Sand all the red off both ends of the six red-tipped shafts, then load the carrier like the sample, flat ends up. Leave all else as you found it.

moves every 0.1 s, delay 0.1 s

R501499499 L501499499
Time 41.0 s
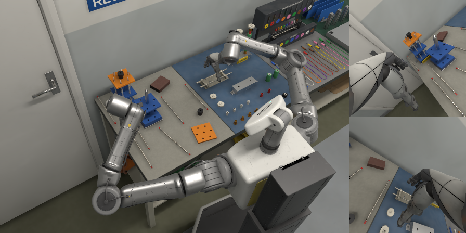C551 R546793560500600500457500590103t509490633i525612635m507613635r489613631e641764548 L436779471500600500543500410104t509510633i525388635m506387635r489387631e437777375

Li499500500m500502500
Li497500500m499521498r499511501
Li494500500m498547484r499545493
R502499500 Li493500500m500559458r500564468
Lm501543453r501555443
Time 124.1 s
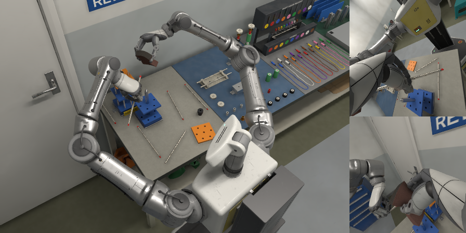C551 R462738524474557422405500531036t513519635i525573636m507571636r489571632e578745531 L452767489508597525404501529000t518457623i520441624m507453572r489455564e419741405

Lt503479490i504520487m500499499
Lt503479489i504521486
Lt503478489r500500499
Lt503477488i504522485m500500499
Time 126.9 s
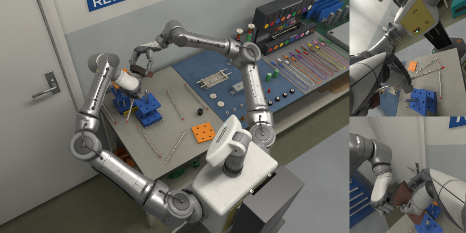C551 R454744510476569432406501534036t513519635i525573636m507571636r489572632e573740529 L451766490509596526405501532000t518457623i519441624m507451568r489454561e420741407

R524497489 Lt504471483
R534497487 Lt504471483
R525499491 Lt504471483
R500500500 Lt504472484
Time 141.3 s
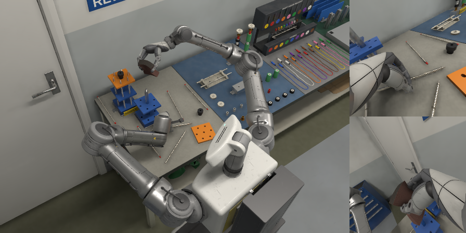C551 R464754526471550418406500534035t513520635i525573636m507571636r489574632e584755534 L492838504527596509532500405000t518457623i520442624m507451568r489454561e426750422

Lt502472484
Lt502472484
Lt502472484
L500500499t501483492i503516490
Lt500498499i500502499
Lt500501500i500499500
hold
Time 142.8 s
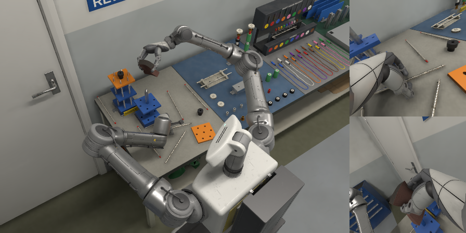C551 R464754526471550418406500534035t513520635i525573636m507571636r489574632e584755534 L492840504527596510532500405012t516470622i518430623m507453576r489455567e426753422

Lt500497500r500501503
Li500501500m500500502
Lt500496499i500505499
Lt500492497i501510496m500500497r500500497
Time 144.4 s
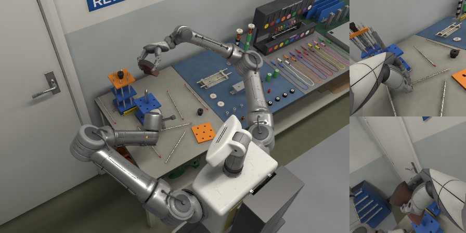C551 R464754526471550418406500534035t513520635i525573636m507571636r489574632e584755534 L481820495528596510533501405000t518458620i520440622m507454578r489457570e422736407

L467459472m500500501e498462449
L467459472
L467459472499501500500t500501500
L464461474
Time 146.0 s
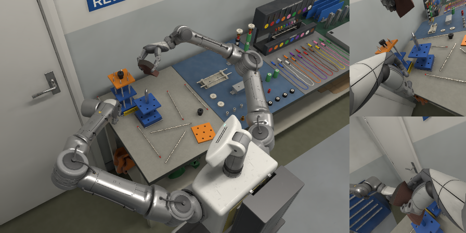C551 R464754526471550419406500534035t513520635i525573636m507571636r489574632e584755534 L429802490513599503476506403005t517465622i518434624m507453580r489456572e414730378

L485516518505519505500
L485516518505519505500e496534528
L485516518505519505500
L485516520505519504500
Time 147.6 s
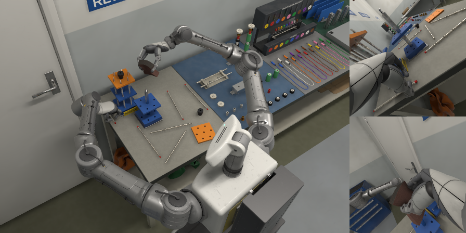C551 R464754526471550418406500534035t513520635i525573636m507571636r489574632e584755534 L417833512506598516418514445005t517465622i518434624m507453580r489456572e416772411

L500501499
L500508500
L500516500
L501519500
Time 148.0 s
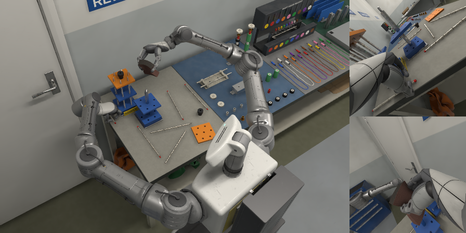C551 R464754526471550419406500534035t513520635i525573636m507571636r489574632e584755534 L417835513506599516418514445005t517465622i518434624m507453580r489456572e416773411

L500515500
L501508499
hold
hold
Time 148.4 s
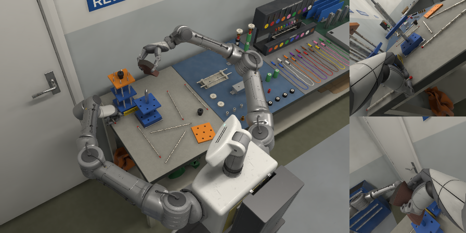C551 R464754526471550419406500534035t513520635i525573636m507571636r489574632e584755534 L417840513506598516418514445004t517464622i518434624m507453580r489456572e417777413

hold
Lt500498501i500504500
Lt501496501i501505500
Li501505500
Lt501496501i501506500
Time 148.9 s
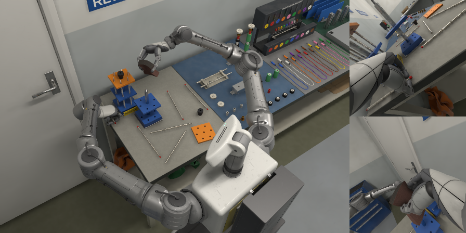C551 R464754526471550419406500534035t513520635i525573636m507571636r489574632e584755534 L417840513506599516418514445000t518462622i519437624m507454580r489456572e417777412

Lt501496501i501505500
Lt501496500i500501499
Lt500498499i500503498
Lt500495498i500506497m500499498r500500498
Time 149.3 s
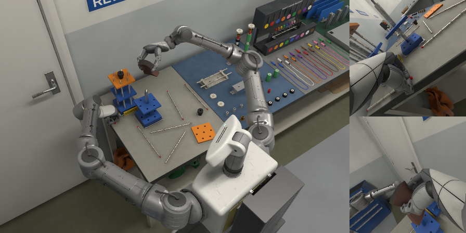C551 R464754526471550419406500534035t513520635i525573636m507571636r489574632e584755534 L417840513506599516418514445000t518459623i520440624m507454580r489456572e417777412

Lt500495498i501507497m500500497r500500497
Lt500494498i501507497m500500496r500500497
Lt500493498m500500497r500500497
L501501499t500492497i501507496m500500497r500500497
Lt501491497i502508496m500500497r500500497
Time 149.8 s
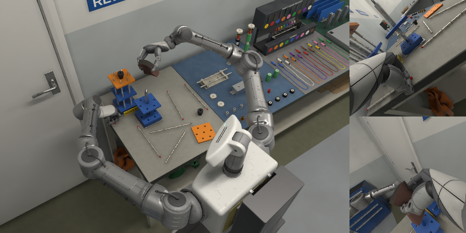C551 R464754526471550418406500534035t513520635i525573636m507571636r489574632e584755534 L417840513506599516418514445000t518459622i519442624m507453576r489456568e417777413

L502499498
L504496496t501490496i502509495m500500497r500499497
L508494490t501489496i501510495m500500497e494494490
L514495482t501488495i501511494m500500497r500499497e488491479
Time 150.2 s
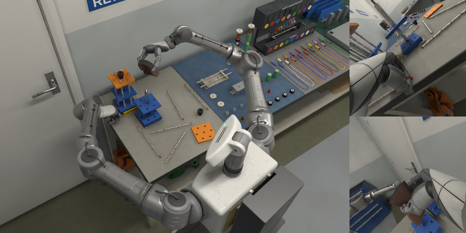C551 R464754526471550418406500534035t513520635i525573636m507571636r489574632e584755534 L417840513506599516418514445000t518459622i520442623m507453573r489456565e417777412

L518496474500499500500t501488495m500499497r500499498e485490473
L521498471500498500500t501488495r500499498e485492470
L523499470t501488495m500499498r500499498e487491472
L524500470t501488495r500499498e490491473
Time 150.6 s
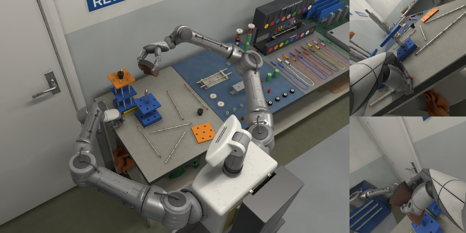C551 R464754526471550418406500534035t513520635i525573636m507571636r489574632e584755534 L425839503505599516419514443000t518459622i519442624m507452569r489455562e410770397

L523499470500499500500t501488495m500499499e491492475
L522498470t501488495e493490475
L523498470500499499500t501488495i502511495e494490478
L523499470t501488495e495491478
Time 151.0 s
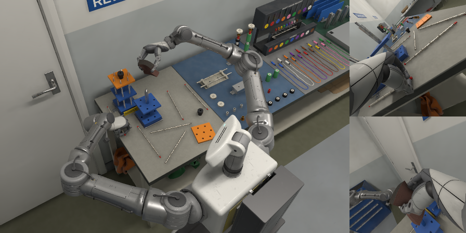C551 R464754526471550418406500534035t513520635i525573636m507571636r489574632e584755534 L433839492505599516419513442000t518459622i519442624m507451568r489454560e407766388

L522499472t501488495e496491480
L520500474500500500500t501488494e498489484
L517500479t501487494
L512502485t501487494
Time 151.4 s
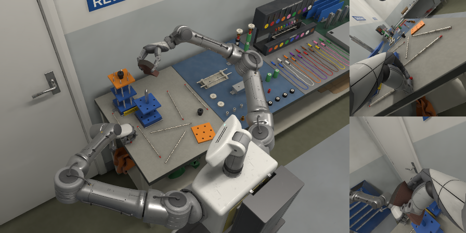C551 R464754526471550419406500534035t513520635i525573636m507571636r489574632e584755534 L443839480505598517420514442000t518459622i519442624m507451568r489454560e405760378

L507503491t501487494
Lt501488494
Lt501488494
Lt501488495
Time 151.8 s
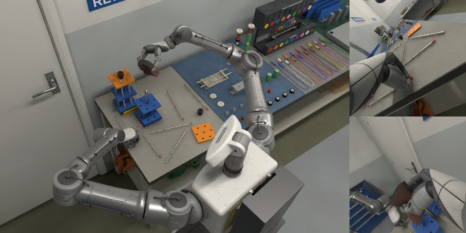C551 R464754526471550419406500534035t513520635i525573636m507571636r489574632e584755534 L446840477505598517420514442000t518459622i519442624m507451568r489454560e405760377

L501499499t501487495
L501499499500499500500t501487495
Lt501491496i502508496
Lt500497499i500503499
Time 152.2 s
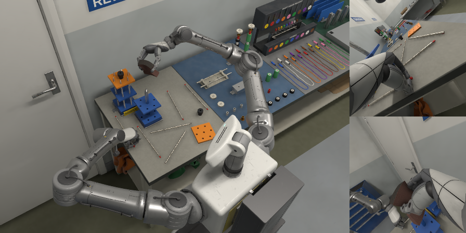C551 R464754526471550418406500534035t513520635i525573636m507571636r489574632e584755534 L446840477505599516420514441000t518459623i519442624m507451568r489454560e405759377

Lt500501500i500499500
hold
Lt500501500i500499500
Lt500501500i500499500
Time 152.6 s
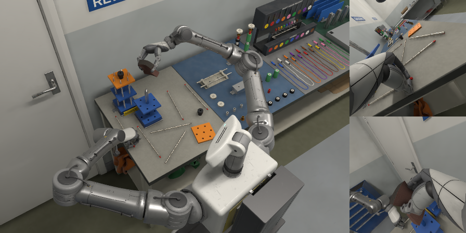C551 R464754526471550419406500534035t513520635i525573636m507571636r489574632e584755534 L446840477505599516420514441000t518460623i519441624m507451568r489454560e405759377

Lt499504500i499497500
Lt499508499i499491499m500501504r500501503
Lt499510499i499491499m500502507r500501506
Lt498509500i499494500m500502508r500501507
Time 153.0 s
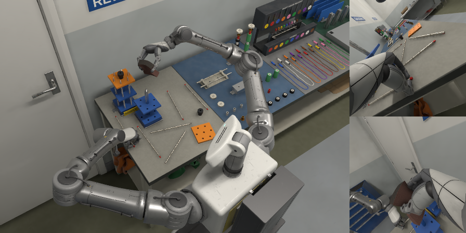C551 R464754526471550419406500534035t513520635i525573636m507571636r489574632e584755534 L446840477505599516420514441003t517463622i519437624m507451568r489454560e405759377

Lt499504500m500501508r500501506
Lr500501505
Lr500501504
Lt500500501m499499502
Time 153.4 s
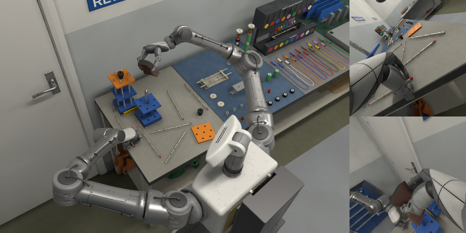C551 R464754526471550419406500534035t513520635i525573636m507571636r489574632e584755534 L446840477505599516420514441012t516470622i518431624m507454578r489456568e405759377

L500498500
L498488503499500500500
L495480508497500499500t500499501
L487482519491500498500t500498500
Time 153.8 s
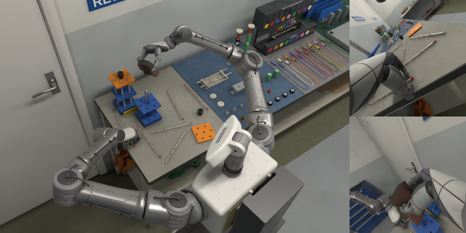C551 R464754526471550419406500534035t513520635i525573636m507571636r489574632e584755534 L445838477505599516420514441012t516470622i518431624m506453580r489456571e405759377

L479490530486501497500t500497500e509509544
L475495537484501497500e515511559
L476496538484501497500e520514561
L479497532486501498500e522515558
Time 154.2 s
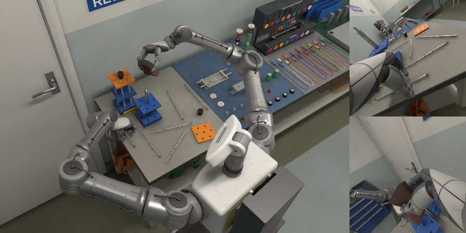C551 R464754526471550419406500534035t513520635i525573636m507571636r489574632e584755534 L437834487509600499420507440010t517468623i518431624m506453580r489456571e408761391

L484497524489501498500e522513550
L491499513494501499500e517506531
Le508505515
L499499499500500501500
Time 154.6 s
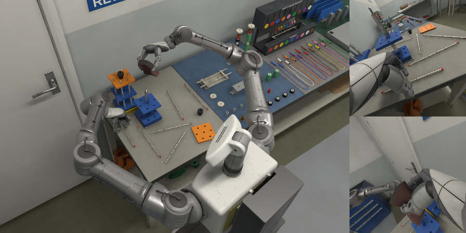C551 R464754526471550418406500534035t513520635i525573636m507571636r489574632e584755534 L431833497514598483419501441009t517468623i518431624m506453580r489456571e416765410

L500499498
L501500499
L504506501500504500500
L506513501500507500500
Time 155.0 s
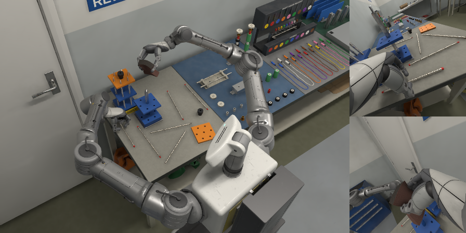C551 R464754526471550419406500534035t513520635i525573636m507571636r489574632e584755534 L430833498513598483419500441009t517468623i518431624m506453580r489456571e416765410

L506516501500507500500
L504516500500505501500
L502513500
L501510499
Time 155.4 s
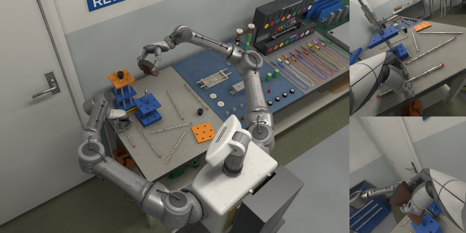C551 R464754526471550418406500534035t513520635i525573636m507571636r489574632e584755534 L432839498511598482415500448009t517468623i518431624m506453580r489456571e418770414

L500506498
hold
hold
Lt500499500i500501500
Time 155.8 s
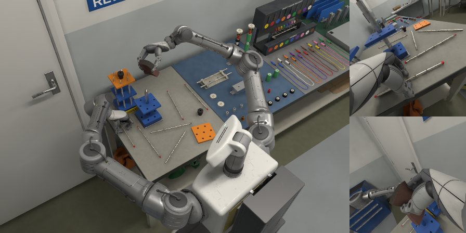C551 R464754526471550419406500534035t513520635i525573636m507571636r489574632e584755534 L432841499511598482414500449009t517468622i518431623m506453580r489456571e418771415

Lt501496500i501504500
Li500504501
hold
Lt501497501i500503501
Lt500497501i500503501
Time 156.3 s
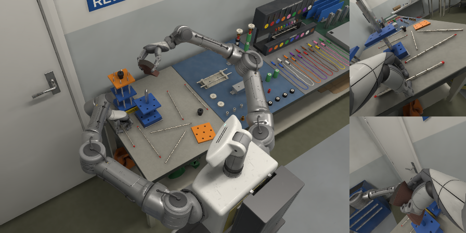C551 R464754526471550418406500534035t513520635i525573636m507571636r489574632e584755534 L433841499511598482414500449004t517464622i519434623m506453580r489456571e418771415

Lt500497501i500503501
Lt501496501i500503501
Li500504501
Lt501496501
